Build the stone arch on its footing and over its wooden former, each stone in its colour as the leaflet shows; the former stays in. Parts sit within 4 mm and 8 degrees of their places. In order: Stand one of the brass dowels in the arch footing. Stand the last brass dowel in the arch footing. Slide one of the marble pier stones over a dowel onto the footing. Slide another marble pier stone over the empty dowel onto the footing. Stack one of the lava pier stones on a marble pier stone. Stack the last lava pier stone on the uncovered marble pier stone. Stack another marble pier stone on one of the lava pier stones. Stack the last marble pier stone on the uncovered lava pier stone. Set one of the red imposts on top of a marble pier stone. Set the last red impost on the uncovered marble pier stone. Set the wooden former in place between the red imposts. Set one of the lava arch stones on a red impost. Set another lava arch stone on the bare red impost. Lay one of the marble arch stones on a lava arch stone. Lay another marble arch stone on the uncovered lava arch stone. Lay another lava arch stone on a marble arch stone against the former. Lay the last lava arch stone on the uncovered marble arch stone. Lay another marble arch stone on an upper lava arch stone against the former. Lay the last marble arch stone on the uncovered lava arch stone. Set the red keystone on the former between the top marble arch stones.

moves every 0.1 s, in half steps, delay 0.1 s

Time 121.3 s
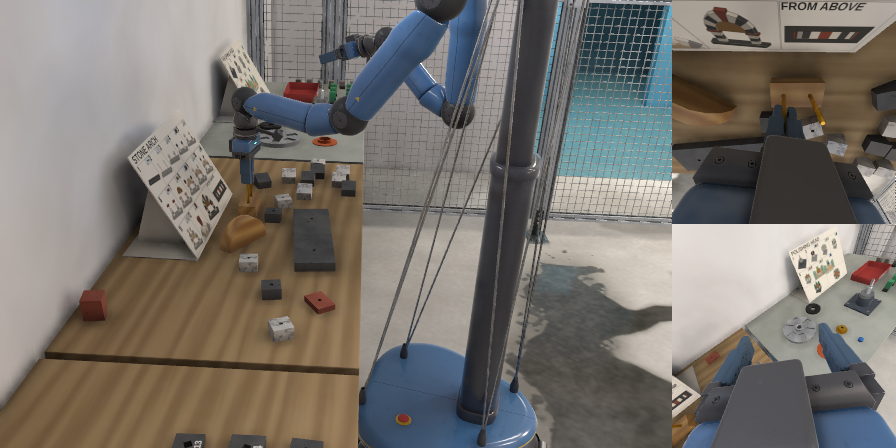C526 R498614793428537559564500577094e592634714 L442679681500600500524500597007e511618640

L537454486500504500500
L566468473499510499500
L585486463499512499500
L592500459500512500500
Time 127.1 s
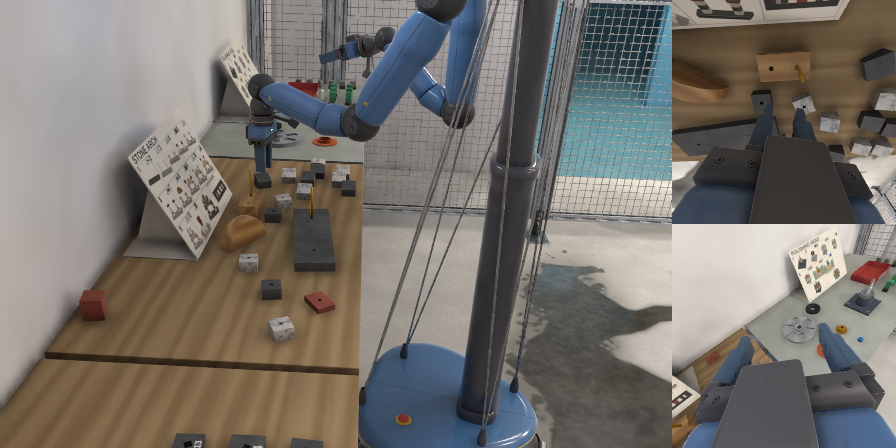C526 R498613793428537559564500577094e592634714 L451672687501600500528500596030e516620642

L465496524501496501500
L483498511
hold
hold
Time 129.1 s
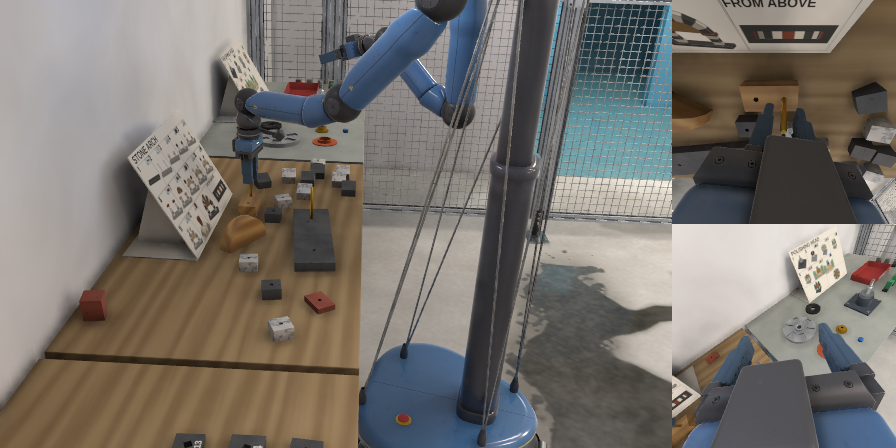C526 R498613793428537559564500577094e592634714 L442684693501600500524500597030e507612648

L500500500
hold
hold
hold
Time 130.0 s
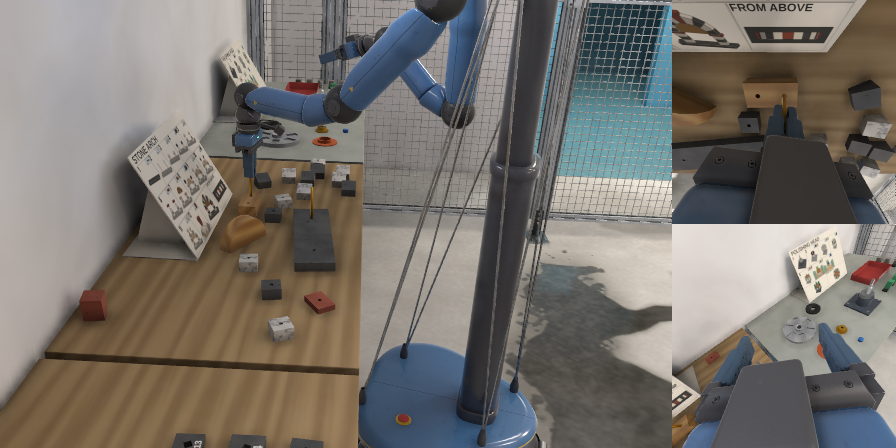C526 R498614793428537559564500577094e592634714 L442679693500600500524500597007e507612648

L534462446497504500500
L549472422500506500500
L558482411500506500500
L558484408499508499500
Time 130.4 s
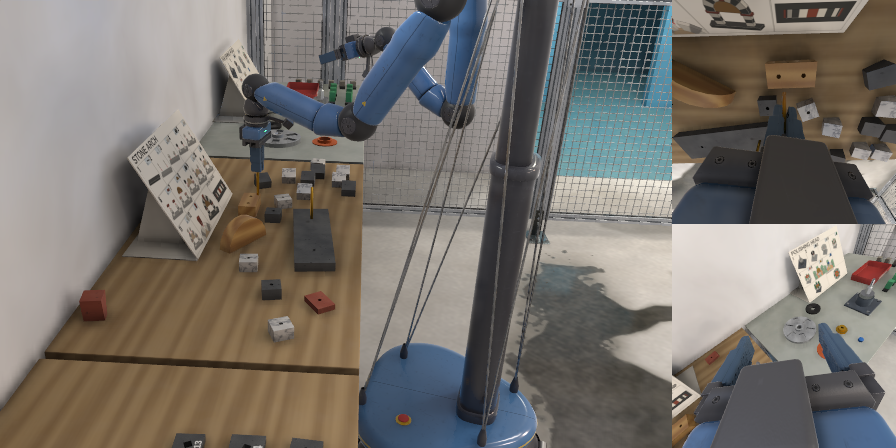C526 R498614793428537559564500577094e592634714 L450671680500600501527500596007e516621639

L558488408499508499500
L556492409499506499500
L558494411499506499500
L558496411499508499500
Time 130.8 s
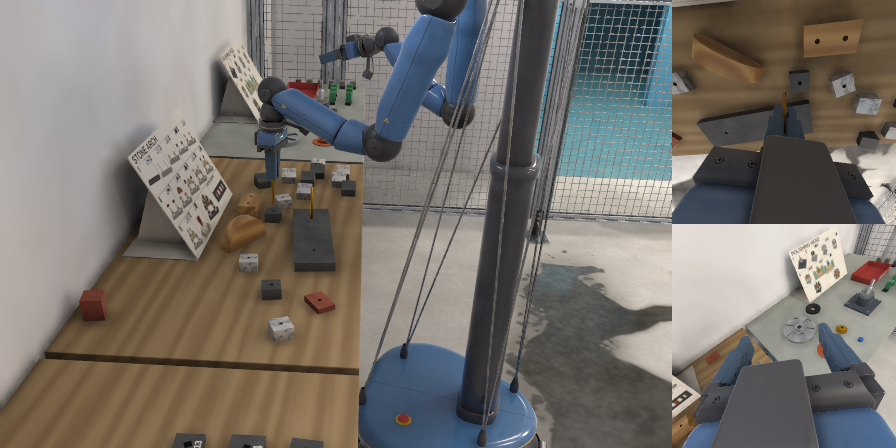C526 R498614793428537559564500577094e592634714 L463668660500600500532500595007e530629627

L558500408499508501500
L558502408500506503500
L558506408499506501500
L556508409499508499500
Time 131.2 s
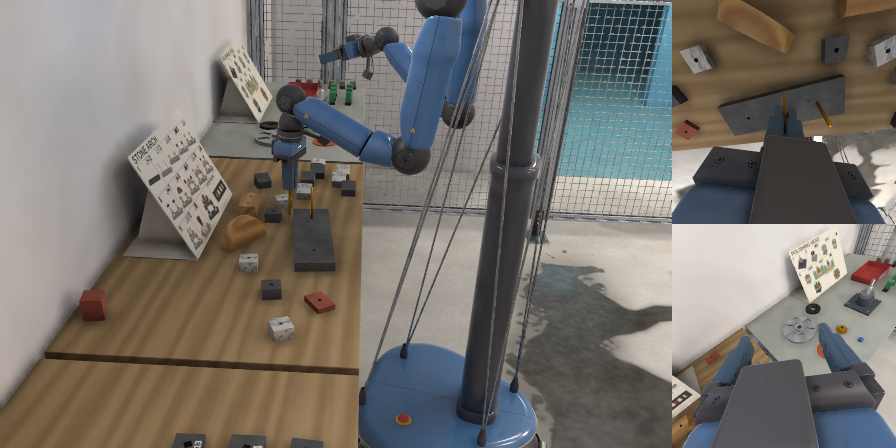C526 R498613793428537559564500577094e592634714 L475668640498600501537500593007e547633617

L552510416497508497500
L546512425497506497500
L541512436499504499500
L532510448
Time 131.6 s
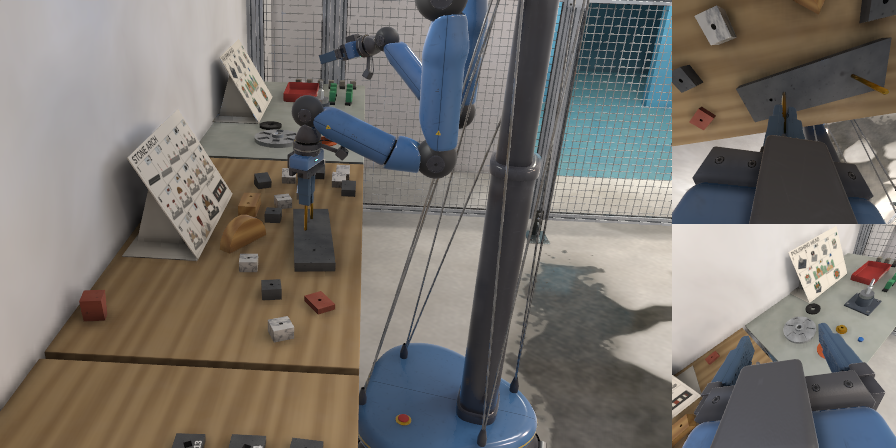C526 R498613793428537559564500577094e592634714 L486670623500600500542500591007e561634613

L524508462497502500500
L517506474497504500500
L508502486500502500500
hold
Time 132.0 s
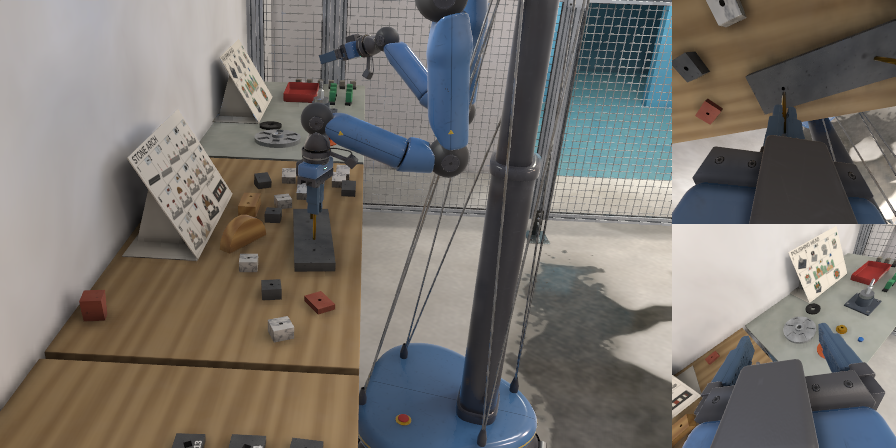C526 R498613793428537559564500577094e592634714 L491672615500600500544500590007e568633614

hold
hold
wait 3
L500506500
L500512500
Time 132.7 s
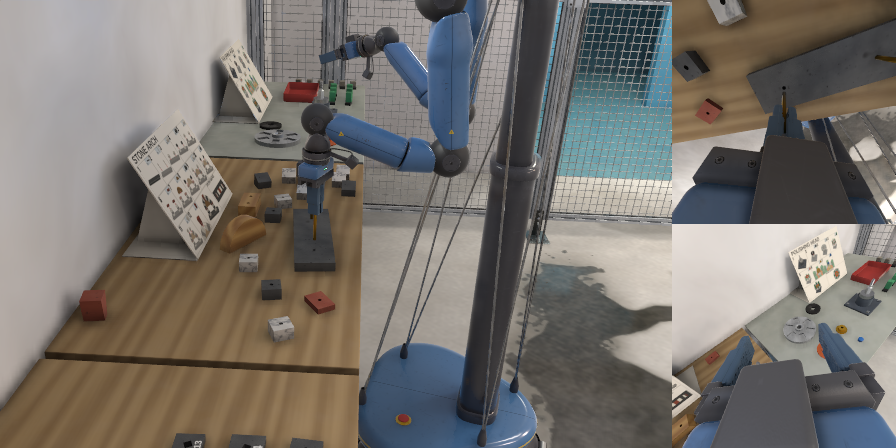C526 R498613793428537559564500577094e592634714 L491672615500600500544500590007e569633614

L500514500
L499514499
L500514500499502499500
L500514500
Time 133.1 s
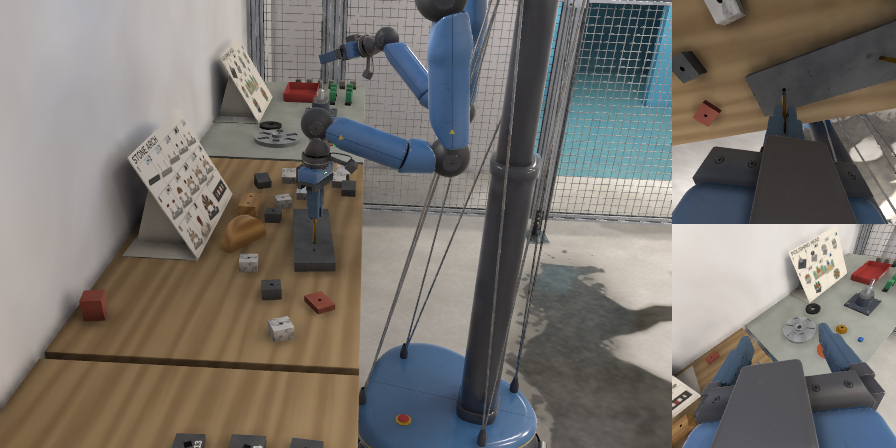C526 R498614793428537559564500577094e592634714 L491675615500600500544500590007e569633614

L500514500500500500500
L500514500
L500514500
L500514500
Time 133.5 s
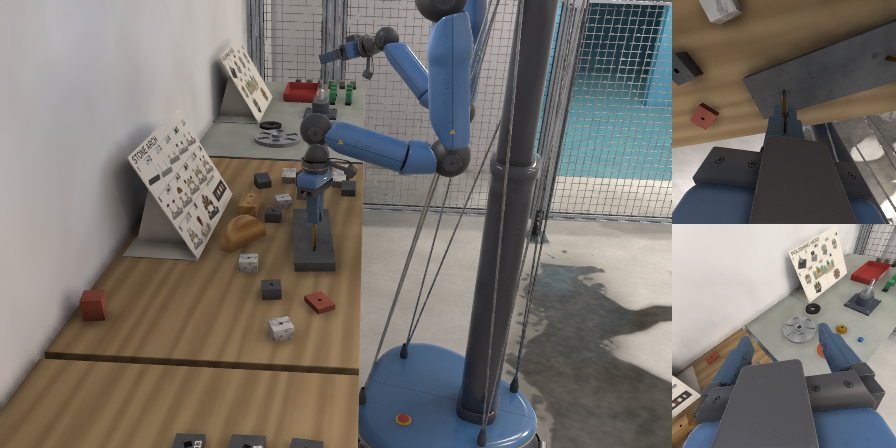C526 R498614793428537559564500577094e592634714 L491678615501600500544500590007e570633614

hold
L501502499
hold
hold
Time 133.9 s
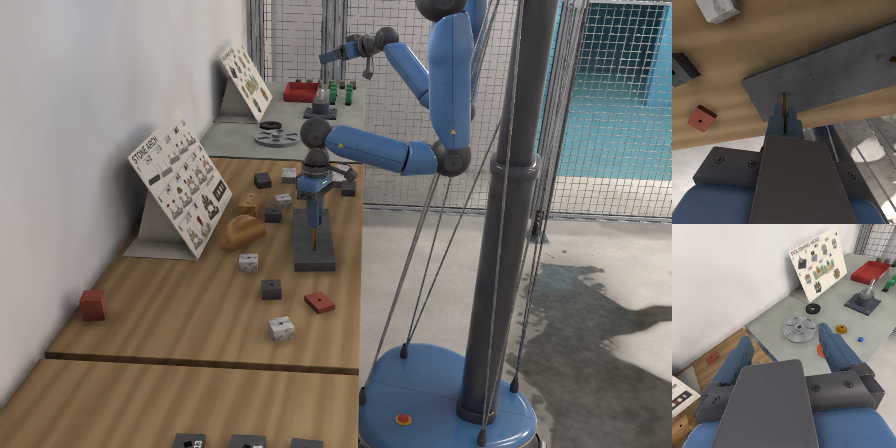C526 R498614793428537559564500577094e592634714 L491680615500600500544500590007e570633614

L500506500
L500512500
L500512500
L500510500500500500523
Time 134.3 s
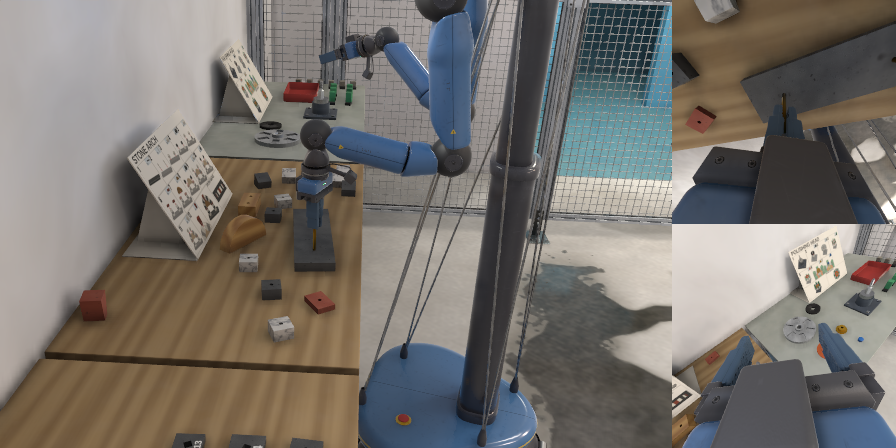C526 R498614793428537559564500577094e592634714 L491682615500600500544500590007e570633614

L500508500
hold
hold
hold
